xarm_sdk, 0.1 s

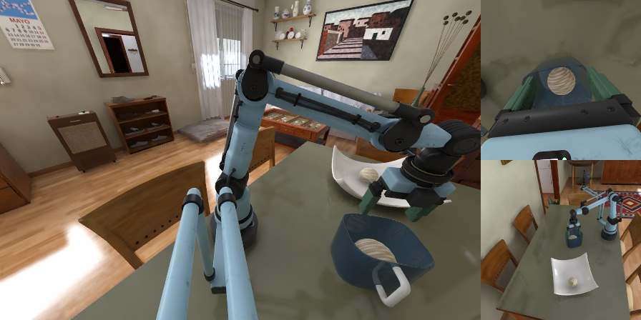R 389 -89 916, 6 13 -99, 96 -27 2, 94. Camera 4 -350 1235, 4 86 -52, 100 -5 0
arm.set_servo_cartesian([389.4, -88.5, 915.9, 179.0, -8.0, 74.2])
arm.set_gripper_position(850)

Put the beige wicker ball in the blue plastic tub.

arm.set_servo_cartesian([431.4, -36.4, 912.9, 177.9, -26.7, 70.2])
